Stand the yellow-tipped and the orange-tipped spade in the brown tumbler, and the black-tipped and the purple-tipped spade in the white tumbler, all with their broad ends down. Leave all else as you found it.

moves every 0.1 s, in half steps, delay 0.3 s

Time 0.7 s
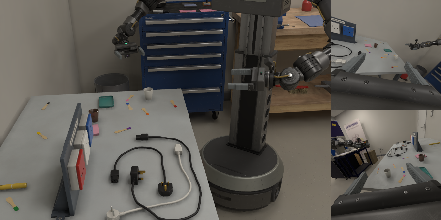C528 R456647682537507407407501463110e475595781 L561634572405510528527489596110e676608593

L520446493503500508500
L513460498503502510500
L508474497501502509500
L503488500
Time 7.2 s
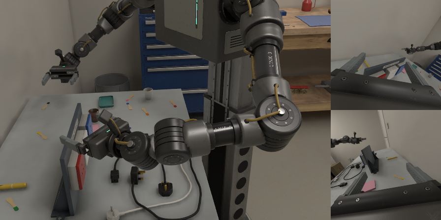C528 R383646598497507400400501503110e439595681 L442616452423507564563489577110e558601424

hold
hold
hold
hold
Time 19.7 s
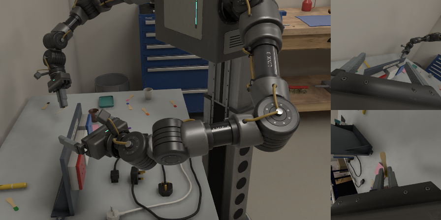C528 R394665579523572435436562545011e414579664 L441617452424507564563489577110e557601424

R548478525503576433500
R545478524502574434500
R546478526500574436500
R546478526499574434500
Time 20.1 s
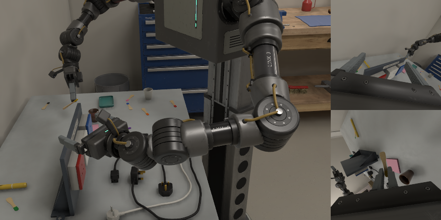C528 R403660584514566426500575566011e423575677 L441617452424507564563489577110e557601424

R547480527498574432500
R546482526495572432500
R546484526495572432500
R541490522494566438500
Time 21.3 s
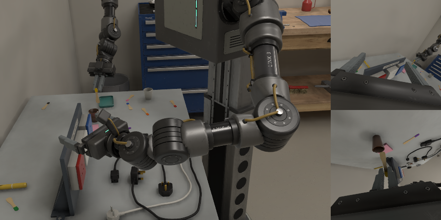C528 R425656594486560421598500483011e434565689 L441617452424507564563489577110e557601424

hold
hold
R493498490
R485500479
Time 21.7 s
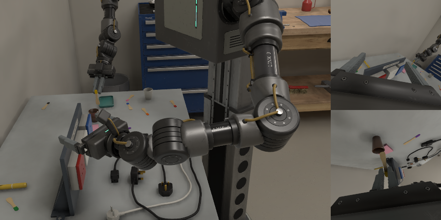C528 R424657593486560421598500482011e434567689 L441617452424507564563489577110e557601424

R479506468
R478518467e484528482
R485536476
R495550489502500499500
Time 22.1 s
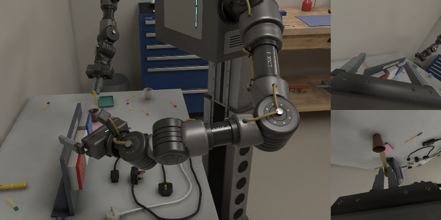C528 R422657591486560421598500483011e433568688 L441617452424507564563489577110e557601424

R502554499
R500548500
R500538500
R500528497
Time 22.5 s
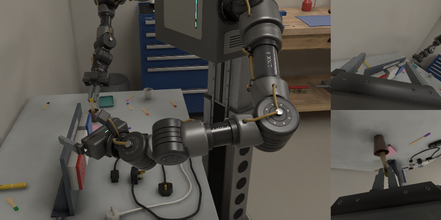C528 R420665587486561422598500483011e431575684 L441617452424507564563489577110e557601424

R502516499
R500506500
hold
hold
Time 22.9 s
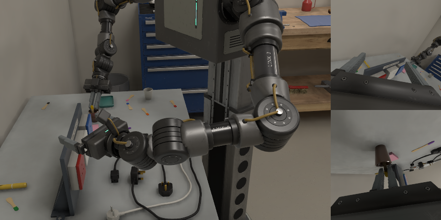C528 R420672586486561422598500483011e431581682 L441617452424507564563489577110e557601424

R500500500501500502513
hold
R502500499500500500500
hold
R500496500
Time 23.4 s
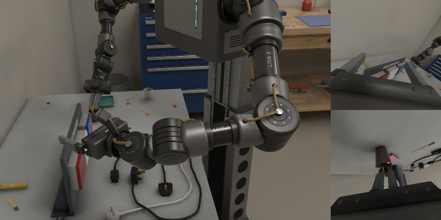C528 R420673586486561422598500483011e431582682 L441617452424507564563489577110e557601424

R500484500
R500466503
R501446504
R501434509
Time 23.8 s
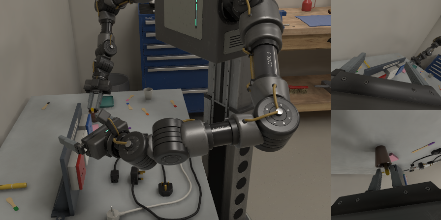C528 R420672586486561422598500483024e431582682 L441617452424507564563489577110e557601424

R503434518
R505442524
R505456524
R503470518
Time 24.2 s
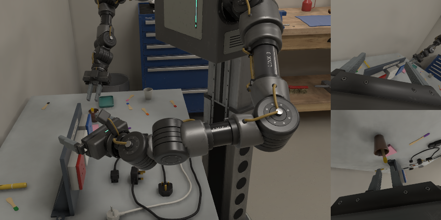C528 R420661588486561422598500482024e431574685 L441617452424507564563489577110e557601424

R500484510
hold
hold
R500500500
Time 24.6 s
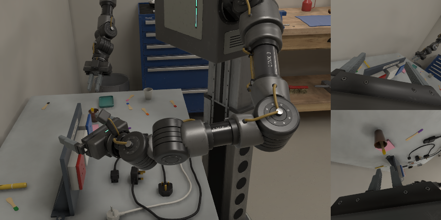C528 R421653592486561422598500482024e433564689 L441617452424507564563489577110e557601424

hold
B496500497
B486500489
B472501476
R508496507 L506494508 B458501465
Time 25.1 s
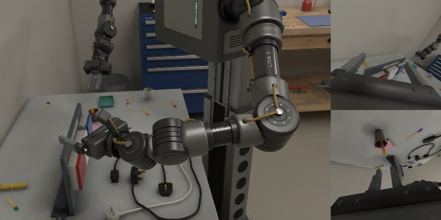C528 R421652592486561422598500482024e433563689 L441617452424507564563489577110e557601424

R510496510 B448502458
B444502455
B445502455
B450502459
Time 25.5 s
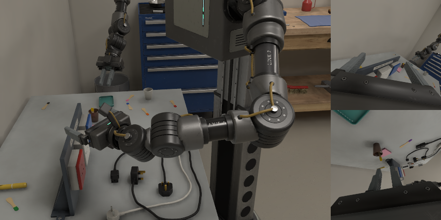C528 R435653609480561423597500475024e451563702 L443617467429507570569489571110e558601429

L495504494 B458502466
B471501478
B487500491
R494502495 L495504494
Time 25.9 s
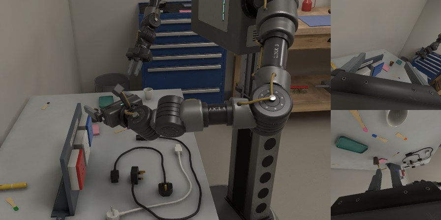C528 R462652635470561427593500462024e490563724 L452616494439507579578489562110e559601440

L491508491
hold
hold
hold
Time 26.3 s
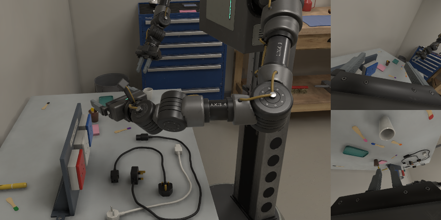C528 R468652640468561427591500459024e503563731 L454616499441508580580489559110e560601443

hold
hold
hold
hold
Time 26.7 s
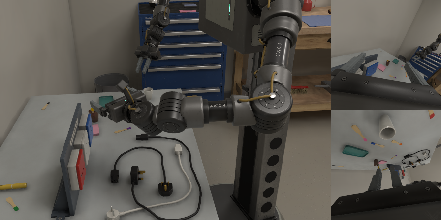C528 R468652640468561427591500460024e503563730 L454616499441507580580489559110e560601443

hold
L507506520497500500460
L508516539496502498460
L513532565490504493460
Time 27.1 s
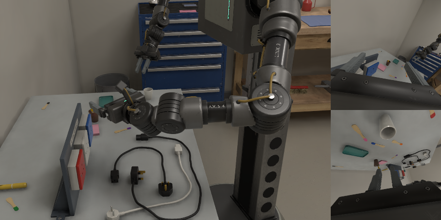C528 R468652639468561427591500460024e503563730 L454617498441507580580489559110e560601443

L517544584483504490460
L522552601478506487460
L525556608475508486464
L524558611475510486500
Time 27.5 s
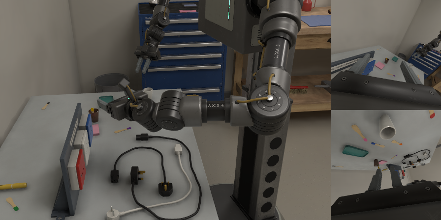C528 R468652639468561427591500460024e503563730 L456621508443513581580490559079e560603444

L525560613473510487500
L524558611473510487500
L527558612475510489500
L527558612477510489500
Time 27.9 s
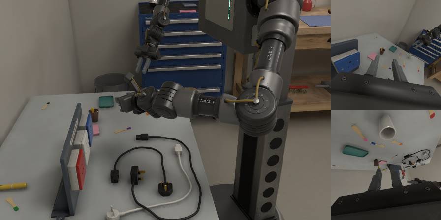C528 R468652639468561427591500460024e503563730 L461633530449532580583492555036e555606449

L527556612479512491500
L524556611479512491500
L524556611480512493500
L525556613482510496500
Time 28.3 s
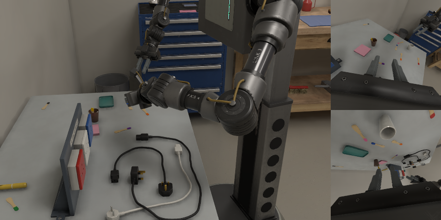C528 R468652639468561427591500460024e503563730 L467645553458549576586495550036e545611458

L525558613485510496500
L524562611488510497500
L521564606489510498500
L514568591492508499500
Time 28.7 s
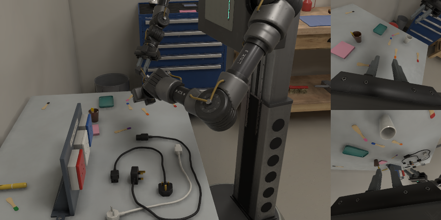C528 R468652639468561427591500460024e503563730 L472657576466561572590498544036e534617473

L509568573494506499500
L502562550
L500548530
L498532514
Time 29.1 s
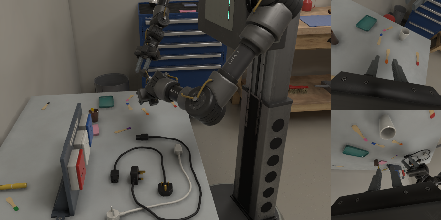C528 R468652639468561427591500460024e503563730 L476670597472566570593500538036e528623492

L498518507
L498508501
hold
hold
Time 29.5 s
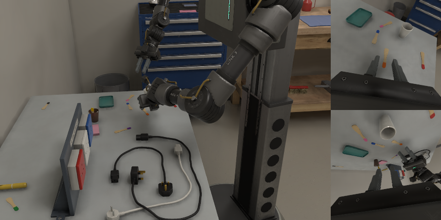C528 R468652639468561427591500460024e503563730 L476679603473567569593500537036e528627501

hold
L500512500497498500496
L501526502
L502530503500498500496
L500524503
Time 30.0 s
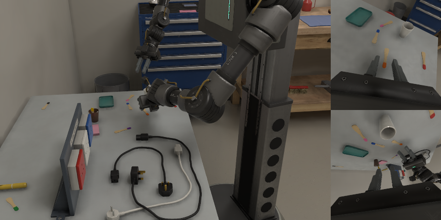C528 R468652639468561427591500460024e503563730 L476680603472567569593500537036e529627502

L500516500500498500496
L500512500
L500506500500500500496
hold
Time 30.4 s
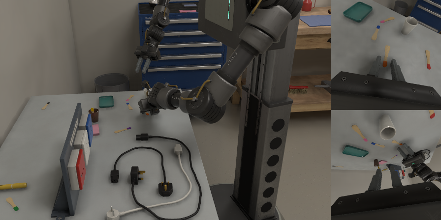C528 R468652639468561427591500460024e503563730 L476685604472567569592500538028e530628504

hold
L497504500500498500496
hold
L499504498498500501496
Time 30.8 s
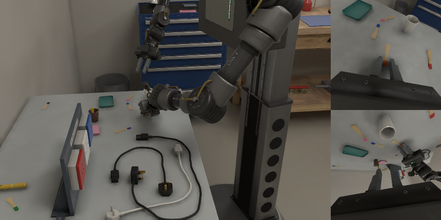C528 R468652639468561427591500460024e503563730 L476686604472567569592500538020e530628504

hold
L500504500499500498497
hold
L499504498500500500497
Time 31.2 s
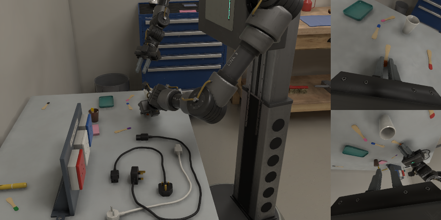C528 R468652639468561427591500460024e503563730 L476686604471567569592500539013e530629504

hold
hold
L499482498
L496456498499498498500
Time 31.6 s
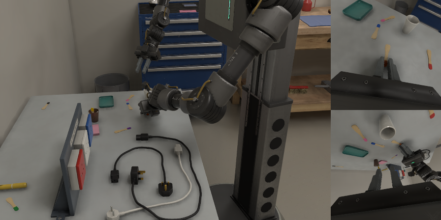C528 R468652639468561427591500460024e503563730 L476686604471567569592500539012e530629504

L489420498501492494500e483484487
L485398496503486488500e476480490
L478382494507470475500
L471382491510456466500
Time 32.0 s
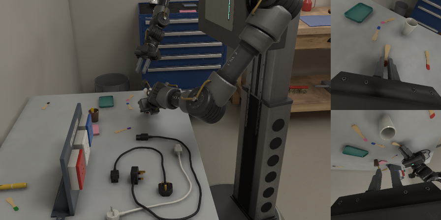C528 R468652639468561427591500460024e503563730 L476682603471567568592500539011e529628503

L466388490514442458500
L463398490517434453500
L462408488521426450500
L461422487523422451500
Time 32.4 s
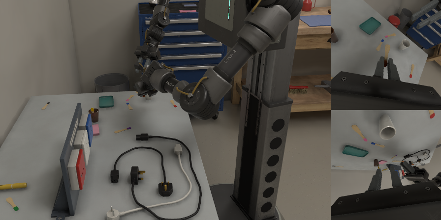C528 R468652639468561427591500460024e503563730 L471660602468569565581484556011e523623502

L461436487528416450500e451448518
L459448488531412450500e442432502
L459462485533412454500e449432498
L459472485537410456500e458440501
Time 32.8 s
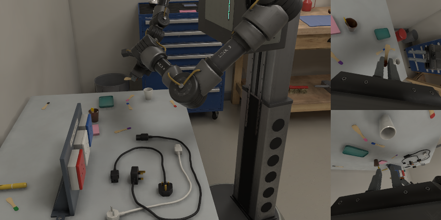C528 R468652639468561427591500460024e503563730 L464641600461572557535454582011e515617509

L462482486539408459500e473462507
L462490486542408462500e482474513
L463498487544408465500e495496521
L461504487545408470500e507518530
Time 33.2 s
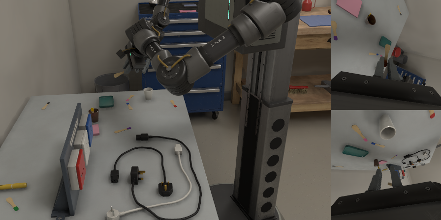C528 R468652639468561427591500460024e503563730 L455633597453575547466435568011e505604509

L462514486547408473500
L461520484550408476500
L462526486552410479500
L459534485554412483500
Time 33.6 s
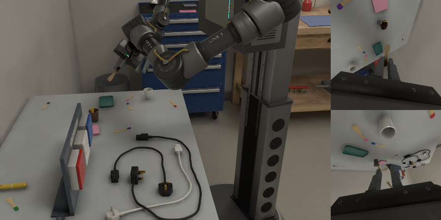C528 R468652639468561427591500460024e503563730 L447632595445575537422438509011e504603513

L459544485555412487500
L458552483556414491500
L458558486551424495500e507508490
L456562487544436500500
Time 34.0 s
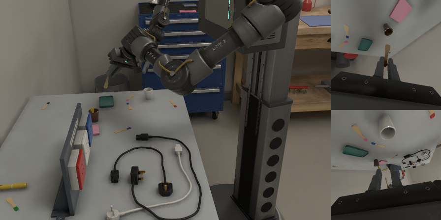C528 R468652639468561427591500460024e503563730 L439637592437574525430461440011e510612519

L461554494530460500500
L469548498517478503500
L478532501507492502500
L487518499
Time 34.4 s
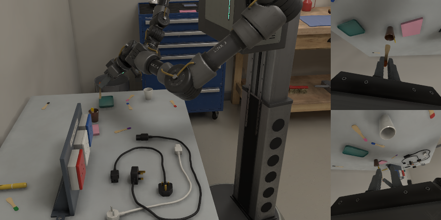C528 R468652639468561427591500460024e503563730 L430649589431571515473493404011e512615519

L494506499
hold
hold
L492504499500500500500
